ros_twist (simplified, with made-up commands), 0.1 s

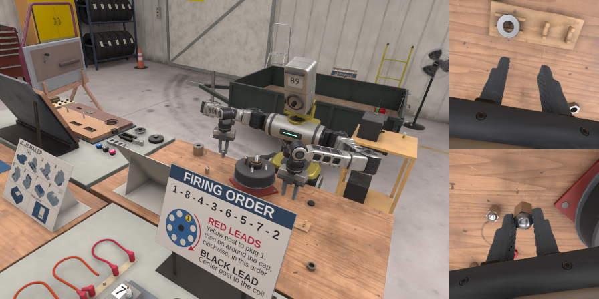R 298 -284 141, 1 0 -100, -32 95 -1, 22. L 459 150 151, 0 -1 -100, 2 100 -1, 36. Base. Camera 1434 422 865, -75 -46 -47, -55 83 6

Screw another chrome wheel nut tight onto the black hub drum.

right_twist: {linear: {x: -0.045, y: 0.190, z: 0.109}, angular: {x: -0.02, y: -0.01, z: 0.72}}
right_gripper: {position: 0.000}
left_twist: {linear: {x: 0.000, y: 0.000, z: 0.000}, angular: {x: 0.00, y: 0.00, z: 0.00}}
left_gripper: {position: 0.036}
cmd_vel: {linear: {x: 0.000, y: 0.000}, angular: {z: 0.00}}
